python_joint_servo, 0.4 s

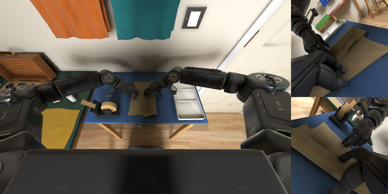R joints 75 40 -97 101 96 -43 -36, 459 -50 814, 0 0 -100, 4 100 0, 81, tips 13 -11 103, 20 89 104, 6 90 105, -8 34 55, -17 33 50. L joints 66 47 -87 103 100 -47 -47, 446 82 813, 0 -7 -100, 0 100 -7, 10, tips 13 -28 104, 20 -51 105, 5 -51 105, -8 -34 56, -18 -33 50. Torso joints 681. Base. Head 0 58. Camera 122 0 1336, 53 0 -85, 0 -100 0
right.servo_j([1.309, 0.696, -1.701, 1.755, 1.683, -0.752, -0.629])
right.gripper.move(0.081)
right.move_thumb(0.013, -0.011, 0.103)
right.move_index(0.020, 0.089, 0.104)
right.move_middle(0.006, 0.090, 0.105)
right.move_ring(-0.008, 0.034, 0.055)
right.move_little(-0.017, 0.033, 0.050)
left.servo_j([1.151, 0.823, -1.527, 1.798, 1.739, -0.818, -0.819])
left.gripper.move(0.010)
left.move_thumb(0.013, -0.028, 0.104)
left.move_index(0.020, -0.051, 0.105)
left.move_middle(0.005, -0.051, 0.105)
left.move_ring(-0.008, -0.034, 0.056)
left.move_little(-0.018, -0.033, 0.050)
torso.move(0.681)
base.move(0.000, 0.000, 0.000)
head.move(0.002, 1.013)

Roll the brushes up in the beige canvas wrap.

right.servo_j([1.303, 0.722, -1.694, 1.760, 1.696, -0.759, -0.657])
right.move_little(-0.017, 0.033, 0.051)
left.servo_j([1.148, 0.821, -1.527, 1.794, 1.740, -0.815, -0.823])
left.gripper.move(0.009)
left.move_thumb(0.013, -0.029, 0.105)
left.move_index(0.020, -0.051, 0.106)
left.move_middle(0.005, -0.051, 0.106)
left.move_little(-0.018, -0.033, 0.051)
